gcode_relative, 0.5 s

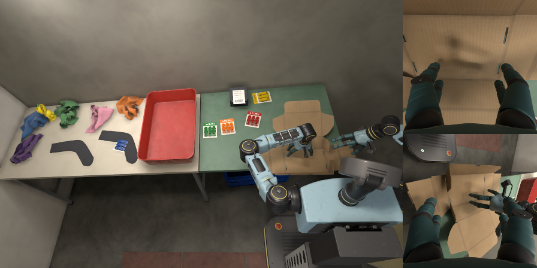R 381 -136 211, 0 57 -82, 2 82 57, 112, tips 18 -66 131, 19 66 131, -19 66 131, -19 -66 132. L 437 36 61, 0 -2 -100, 1 100 -2, 108, tips 18 63 132, 19 -61 133, -19 -61 133, -19 58 134. Base. Camera -194 391 1390, 50 14 -85, 2 -99 -15

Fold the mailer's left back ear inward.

T1 G91 G1 X20.0 Y63.3 Z-43.4 A-19.8 B0.2 C0.1 S111.7
T2 G91 G1 X18.5 Y69.2 Z57.9 A-17.4 B0.2 C0.0 S111.7
T2 M100 (thumb) 0.0 1.2 -0.6
T2 M100 (index) 0.0 -2.7 -1.3
T2 M100 (middle) 0.0 -3.8 -1.6
T2 M100 (ring) 0.0 4.9 -1.5
